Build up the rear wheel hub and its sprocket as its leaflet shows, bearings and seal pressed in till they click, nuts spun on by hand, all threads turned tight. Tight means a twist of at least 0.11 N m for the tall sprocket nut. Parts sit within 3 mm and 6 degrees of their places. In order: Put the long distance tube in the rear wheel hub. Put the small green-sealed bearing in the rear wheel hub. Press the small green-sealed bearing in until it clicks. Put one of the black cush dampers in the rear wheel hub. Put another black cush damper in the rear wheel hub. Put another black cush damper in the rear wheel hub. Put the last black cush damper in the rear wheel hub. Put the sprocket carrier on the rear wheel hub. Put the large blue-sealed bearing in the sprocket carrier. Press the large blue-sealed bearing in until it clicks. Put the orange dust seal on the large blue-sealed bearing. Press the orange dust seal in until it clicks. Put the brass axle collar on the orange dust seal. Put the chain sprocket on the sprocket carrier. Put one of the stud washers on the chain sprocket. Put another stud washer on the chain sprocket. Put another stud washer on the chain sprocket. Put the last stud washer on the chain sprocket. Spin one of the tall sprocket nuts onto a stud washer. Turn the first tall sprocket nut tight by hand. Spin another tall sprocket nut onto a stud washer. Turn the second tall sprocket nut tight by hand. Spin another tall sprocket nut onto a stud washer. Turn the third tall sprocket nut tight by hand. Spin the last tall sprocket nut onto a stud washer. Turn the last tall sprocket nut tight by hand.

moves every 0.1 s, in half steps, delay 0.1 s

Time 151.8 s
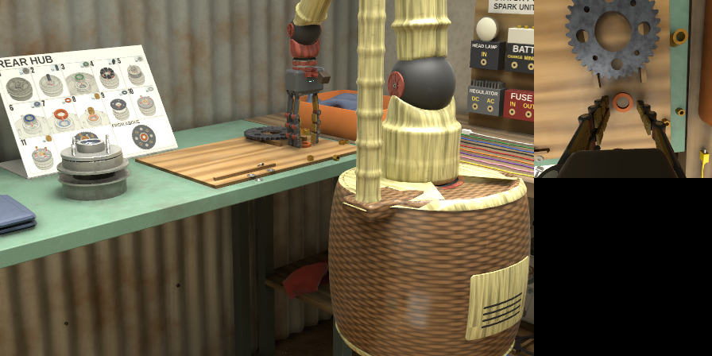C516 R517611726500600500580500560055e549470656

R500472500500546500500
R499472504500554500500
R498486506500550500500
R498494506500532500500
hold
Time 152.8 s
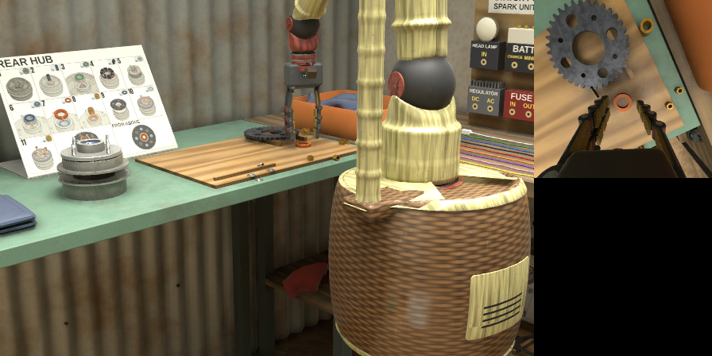C516 R517608727500600500597500524055e549469656

R500514503
hold
hold
R503498497500500500481
hold
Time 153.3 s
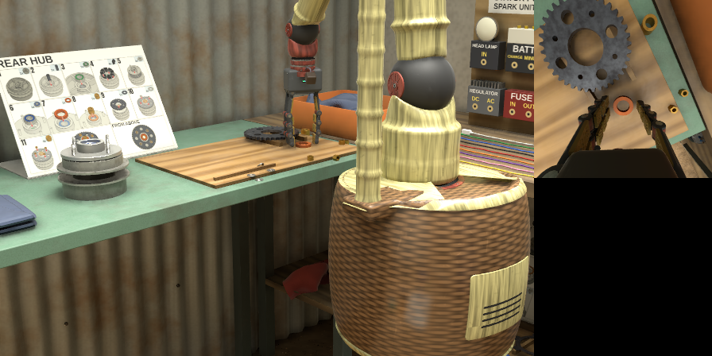C516 R516611727500600500597500524055e548470657

R501498498
hold
hold
hold
hold
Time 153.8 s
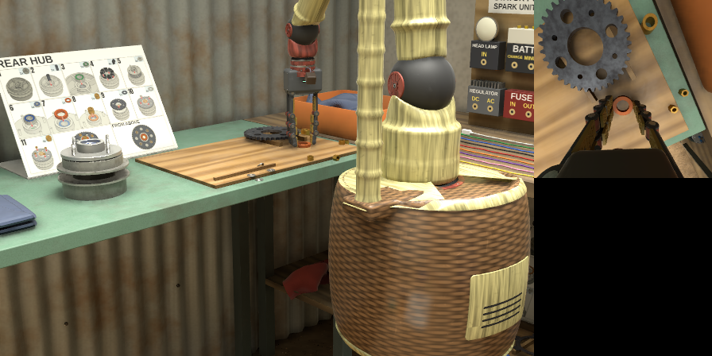C516 R516611727500600500597500524040e548470657

hold
R501496498500500500494
hold
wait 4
R500464497
R498430496
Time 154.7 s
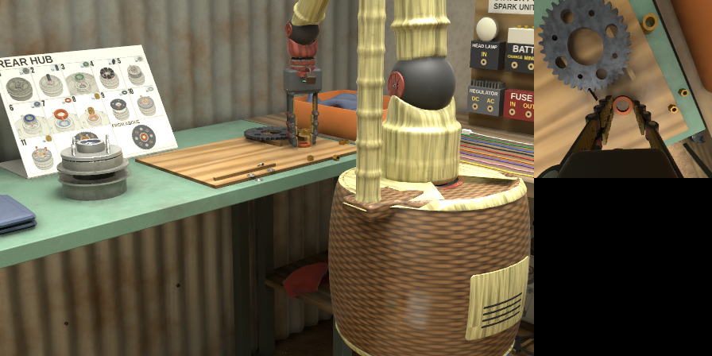C516 R516610727500600500597500524040e548470656

R489396491
R480388481
R459392468
R440410453
R422440438
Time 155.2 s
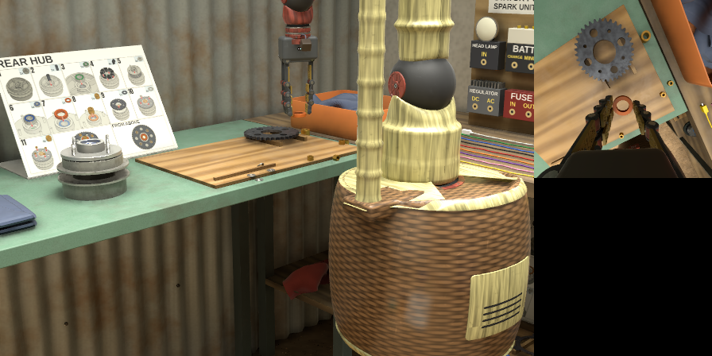C516 R510585722500600501597500524040e552461642

R410468427
R403490422
R401496423499502502500
R402498421
R402498421
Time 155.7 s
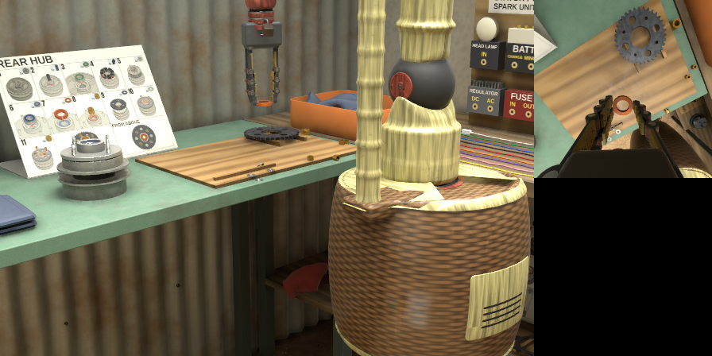C516 R486579704501600501597499523040e545459635

R403498422
R403498422
R403498422
R402498421
R402498421
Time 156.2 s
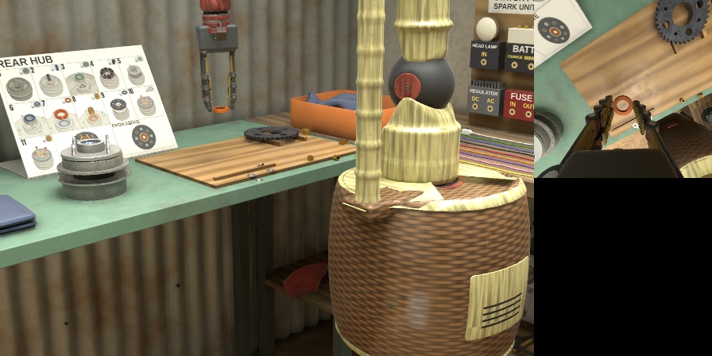C516 R460579684501600501597499523040e535461632

R402498421
R403500422499502502500
R403500422
R402498424
R401498423
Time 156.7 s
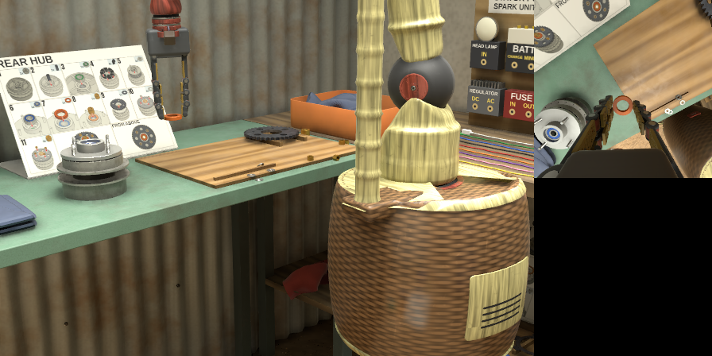C516 R434579665501600500597499522040e520466628

R402498421
R403498422
R406500425
R414506428
R429514441
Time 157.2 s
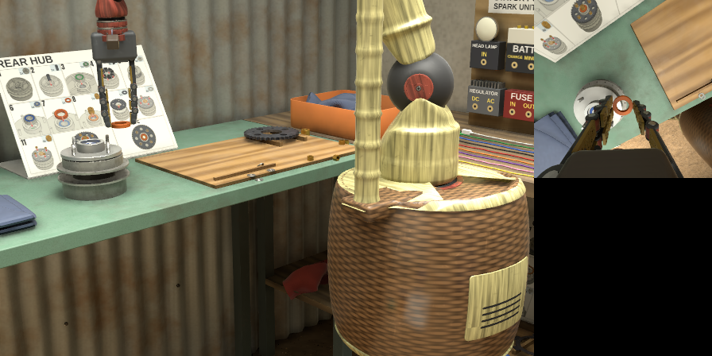C516 R408580645501600500597499522040e503475623

R449520458500500503500
R474514478
hold
hold
hold
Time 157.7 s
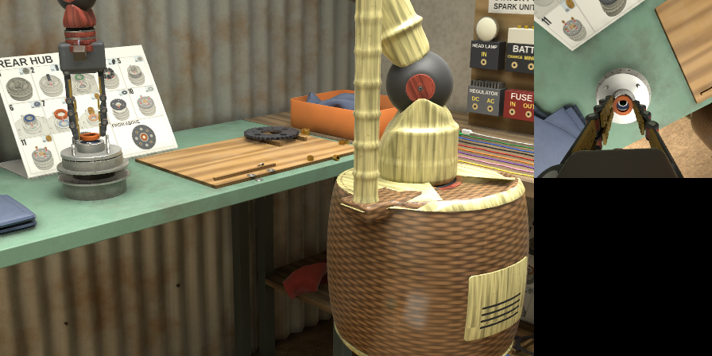C516 R399583638500600500597500522040e497479621

hold
hold
R501500498498500506500
R502500501498500512500
R504500501497502513500
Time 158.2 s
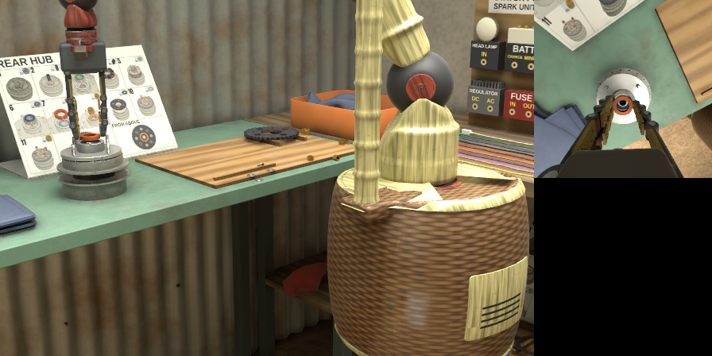C516 R398584638498600499597502522040e499478622

R504498501497500513500
R503502500498500509500
R501500498
R504498498
R506498499
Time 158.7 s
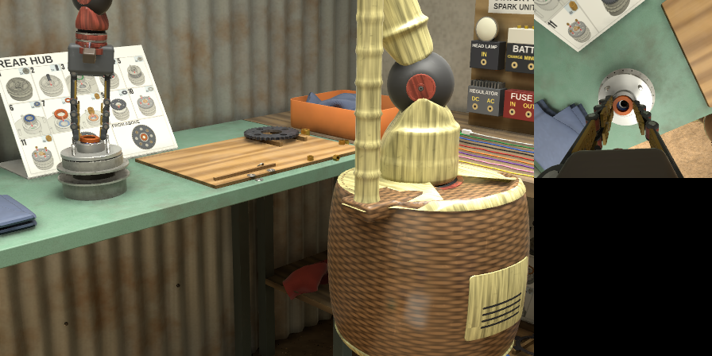C516 R399585638490600498597510522040e502476622

R507496501
hold
R504496501
R503498500501500496500
R501500498502500491500
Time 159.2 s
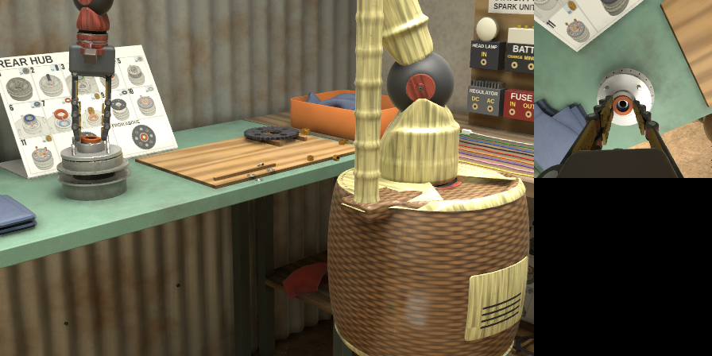C516 R399585638490600498597510522040e502476622

R501500498503500490500
R501500498502500491500
R501496498502500491500
R503498500
R500496500
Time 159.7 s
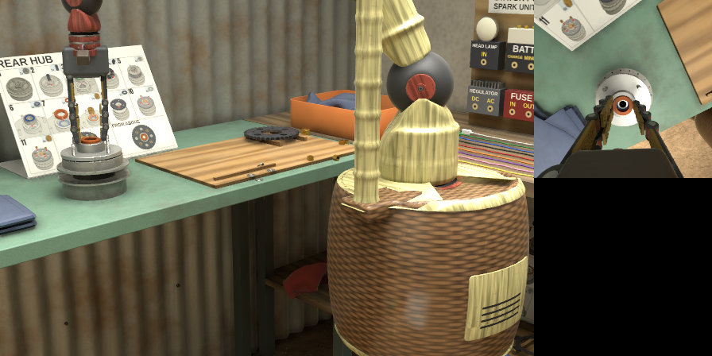C516 R399586638499600500598501522040e497480622

R501496498500500500500
hold
hold
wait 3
R504496501
hold
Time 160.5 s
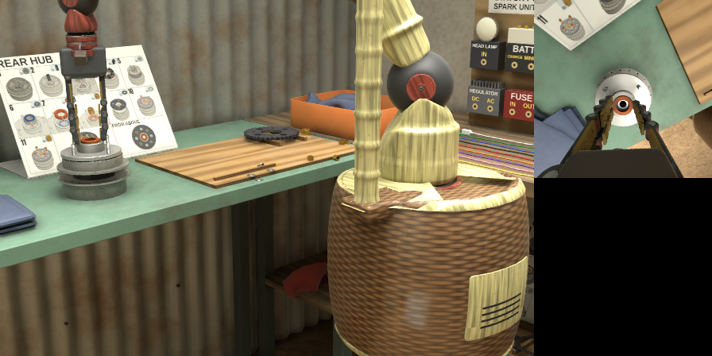C516 R398586638500600500598500522040e496480622

hold
hold
R503496500500500500510
R503496500500500500507
hold
hold
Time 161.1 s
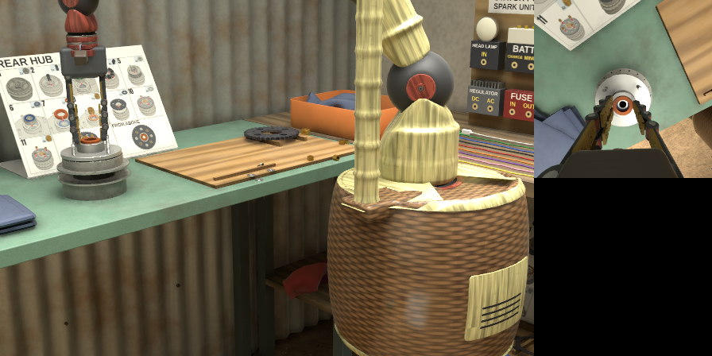C516 R399586638500600500598500522044e497480622

hold
hold
hold
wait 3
R503490500
R503484500500500500479
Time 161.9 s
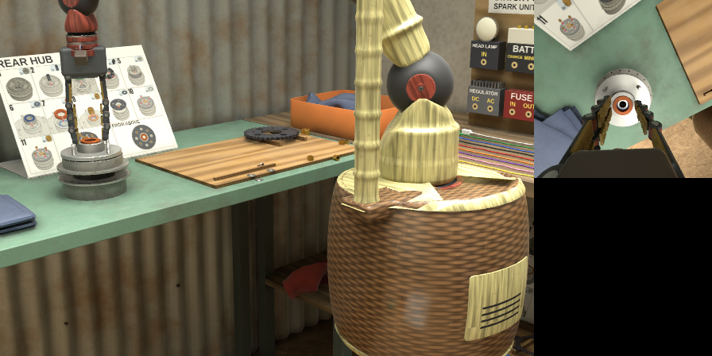C516 R399586638500600500598500522047e497480622

hold
R504492498
hold
hold
hold
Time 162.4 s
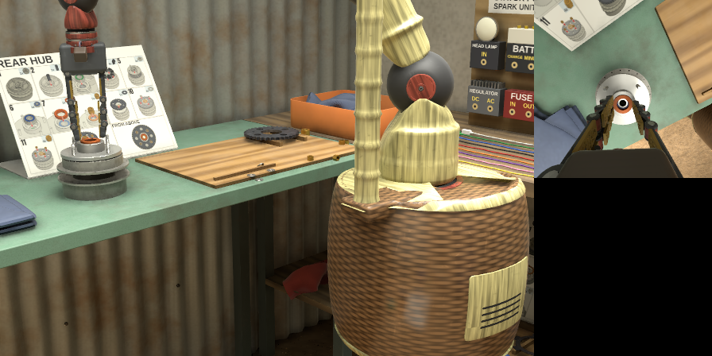C516 R398584638500600500598500522029e497479622

hold
R503500500
R503504500
R503506500
R504506498
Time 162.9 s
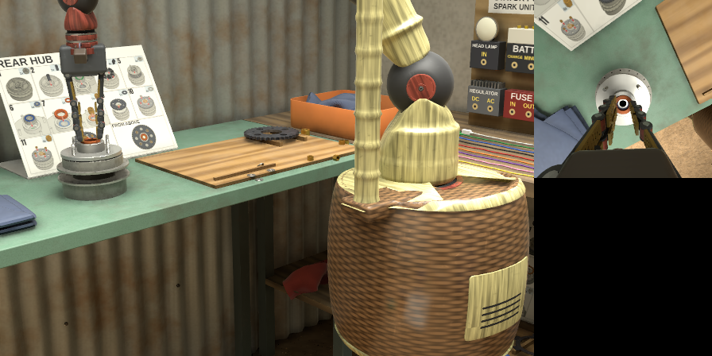C516 R398585638500600500598500522026e496480622

R504506498
R504510498
R504514498
R503518500
R503520500
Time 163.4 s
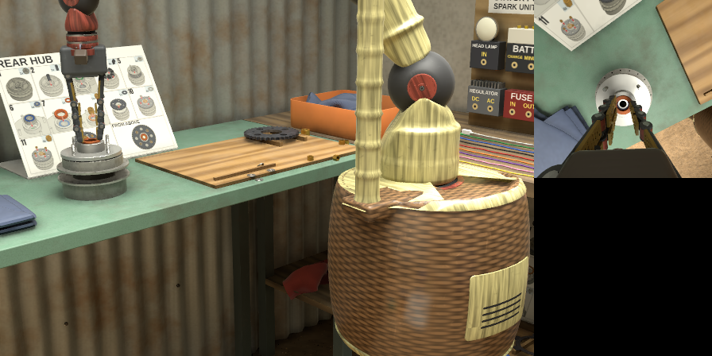C516 R398585638499600500598501522026e496480622

R506524499
hold
R503524500
hold
hold
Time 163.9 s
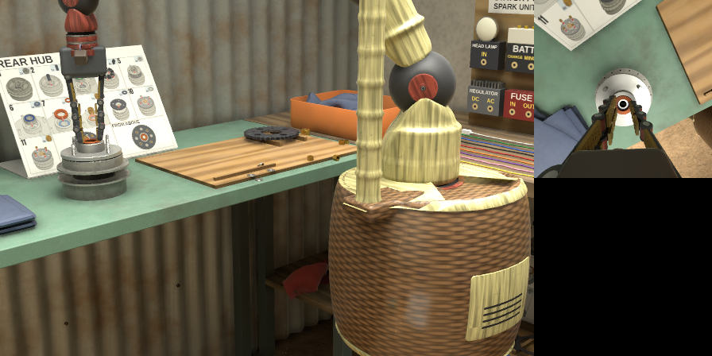C516 R398586638500600500598500522026e495481622

R506508499
R506492499
R506480499
R509470505502500501514
R532468527502502501500
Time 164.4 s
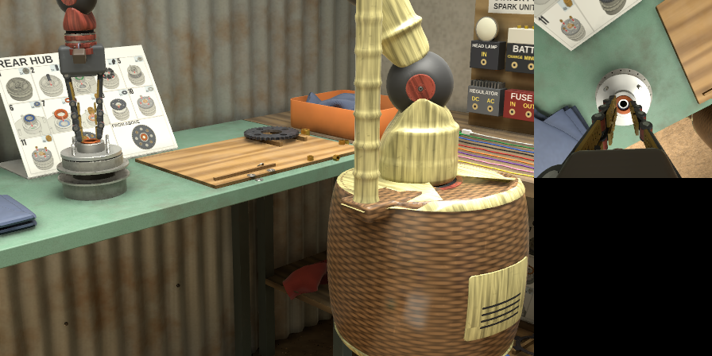C516 R398583638500600500598500522026e497479622

R557478553500504500500
R578488578500508500500
R585494592500512500500
R590496595500514500500
R591496594500514500500
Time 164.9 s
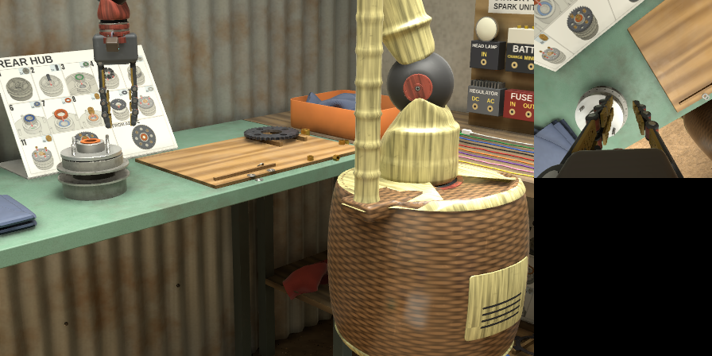C516 R417581658499600500599501514040e510471628

R591494594501514498500
R591496594501516498500
R590496595501516498500
R590496595501516498500
R590496595501518498500
